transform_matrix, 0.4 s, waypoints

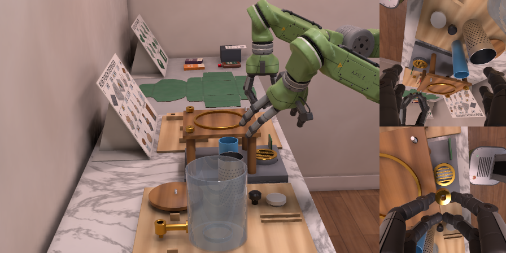R 548 45 217, 0 0 -100, -100 -5 0, 20, tips 18 -17 147, 18 19 147, -18 6 143, -18 -8 143. L 513 274 242, 33 -47 -82, 82 57 0, 126, tips 18 74 146, 18 -74 147, -18 -74 147, -18 74 146. Base. Camera 483 1518 697, 18 -92 -35, -98 -17 -4
right matrix: 0.049 -0.999 -0.004 0.548 -0.999 -0.049 0.001 0.045 -0.001 0.004 -1.000 0.217; gripper: 0.020; thumb: 0.018 -0.017 0.147; index: 0.018 0.019 0.147; middle: -0.018 0.006 0.143; ring: -0.018 -0.008 0.143
left matrix: -0.466 0.822 0.327 0.513 0.674 0.569 -0.470 0.274 -0.572 0.001 -0.820 0.242; gripper: 0.126; thumb: 0.018 0.074 0.146; index: 0.018 -0.074 0.147; middle: -0.018 -0.074 0.147; ring: -0.018 0.074 0.146
base: 0.000 0.000 0.000

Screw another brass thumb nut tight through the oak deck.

right matrix: 0.711 -0.703 -0.004 0.542 -0.703 -0.711 0.000 0.101 -0.003 0.002 -1.000 0.215; gripper: 0.004; thumb: 0.018 -0.007 0.143; index: 0.018 0.004 0.142; middle: -0.018 0.003 0.141; ring: -0.018 -0.005 0.142
left matrix: -0.473 0.818 0.327 0.513 0.674 0.575 -0.464 0.273 -0.567 0.001 -0.824 0.242; thumb: 0.018 0.073 0.147
